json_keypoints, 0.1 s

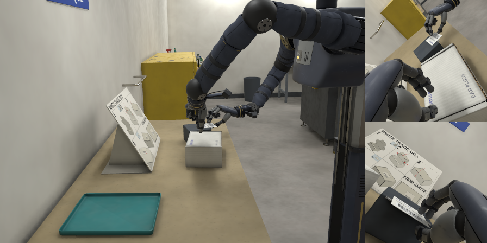R 418 -339 80, 76 11 -64, 64 9 77, 18, tips 15 30 124, 24 63 125, 6 63 125, -10 40 66, -21 39 60. L 517 8 158, -2 -20 -98, 9 97 -20, 19, tips 15 -30 125, 24 -64 125, 6 -64 126, -10 -40 66, -21 -39 59. Base. Camera 679 1260 508, -7 -97 -25, -100 8 -3
{"right": {"points": [326.6, -353.2, 157.3, 405.5, -341.2, 65.7, 429.6, -337.6, 94.8], "thumb": [15.2, 30.0, 124.2], "index": [23.8, 62.9, 125.2], "middle": [6.5, 63.1, 124.9], "ring": [-9.7, 39.7, 66.0], "little": [-21.5, 38.9, 60.0]}, "left": {"points": [519.1, 32.0, 275.3, 518.8, 26.7, 153.8, 515.1, -11.5, 161.8], "thumb": [14.8, -29.7, 124.5], "index": [23.9, -63.7, 125.2], "middle": [6.0, -64.1, 125.7], "ring": [-9.8, -40.1, 65.7], "little": [-21.3, -39.3, 59.2]}, "base": [0.0, 0.0, 0.000]}

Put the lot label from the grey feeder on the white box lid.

{"right": {"points": [330.3, -352.5, 157.7, 411.2, -340.3, 68.6, 431.1, -337.3, 92.6], "thumb": [15.2, 33.0, 124.2], "index": [23.8, 57.8, 125.2], "middle": [6.5, 59.1, 124.9], "ring": [-9.8, 39.7, 65.9], "little": [-21.3, 38.9, 60.1]}, "left": {"points": [518.7, 32.0, 275.6, 518.4, 26.7, 154.1, 514.8, -11.4, 162.1], "thumb": [14.7, -29.5, 124.6], "index": [23.3, -64.1, 125.6], "middle": [6.0, -63.7, 125.8], "little": [-21.1, -39.3, 59.3]}, "base": [-0.1, 0.0, 0.000]}
